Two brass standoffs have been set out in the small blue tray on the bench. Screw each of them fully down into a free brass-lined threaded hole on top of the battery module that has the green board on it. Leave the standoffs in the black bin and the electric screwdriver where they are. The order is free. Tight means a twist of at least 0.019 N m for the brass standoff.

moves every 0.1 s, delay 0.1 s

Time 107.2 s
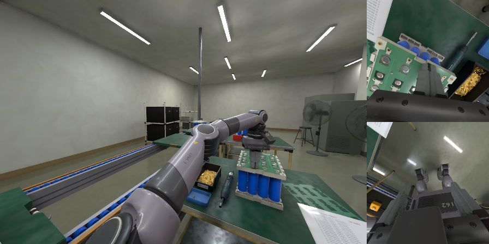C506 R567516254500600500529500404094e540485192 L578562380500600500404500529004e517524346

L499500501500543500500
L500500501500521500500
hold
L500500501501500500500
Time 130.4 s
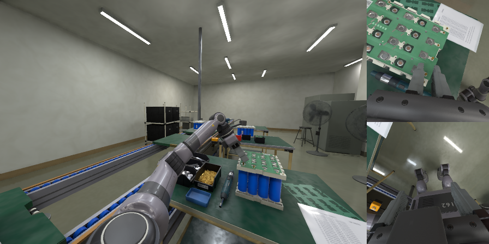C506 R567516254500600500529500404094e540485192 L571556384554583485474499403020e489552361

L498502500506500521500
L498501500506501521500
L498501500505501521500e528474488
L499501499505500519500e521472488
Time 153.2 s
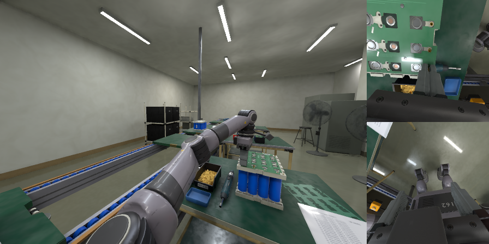C506 R567516254500600500529500404094e541485192 L569562385499600501441500420004e511535353

L500499500499554500500
L500499500499554500500e498496499
L500499500499554500500
L500499499499554500500
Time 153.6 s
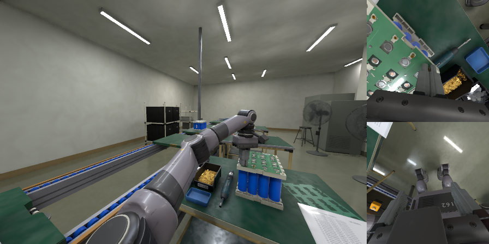C506 R567516254500600500529500404094e540485192 L569562385499600501401499487004e511534353

L500499499500554501500
L500499499500555501500
L500499500499543500500
L500499500499521500500
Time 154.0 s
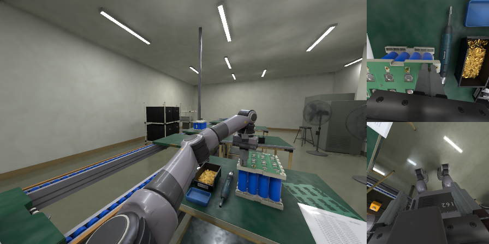C506 R567516254500600500529500404094e540485192 L569562385499600501428499569004e511534353

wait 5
L500498500
hold
hold
L500498500500500500510
L500498500500500500508
hold
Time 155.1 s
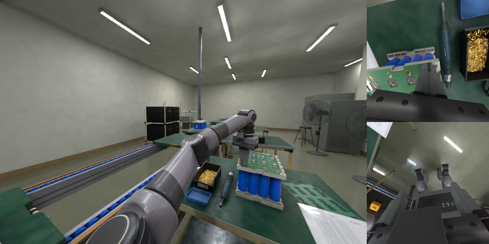C506 R567516254500600500529500404094e540485192 L569562385499600500435499576004e511534352

hold
hold
hold
L500501500500488500500
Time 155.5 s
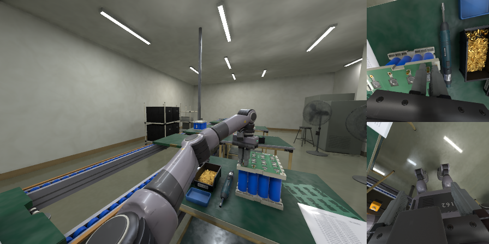C506 R567516254500600500529500404094e541485192 L569561385499600500435499576012e511533352

L500500499501467500500
L500500500501452500500
L499500500501447500500
L500500500500446500500
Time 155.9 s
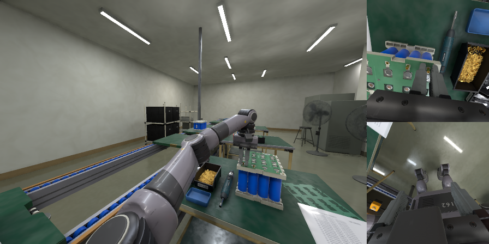C506 R567516254500600500529500404094e541485192 L569561385499600501410499543012e511534352

L500500500500446499500
L500500500501445500500
L500500500501445500500
L500500500501446500500
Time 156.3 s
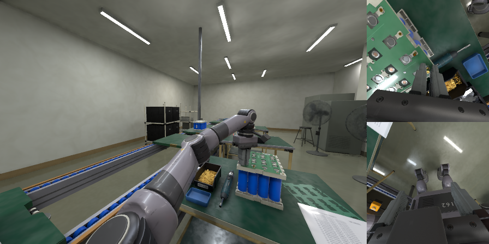C506 R567516254500600500529500404094e540485192 L569561385499600500403499474012e511534352

L500500500501446500500
L500500500501446499500
L500500500501446499500
L500500500501446500500
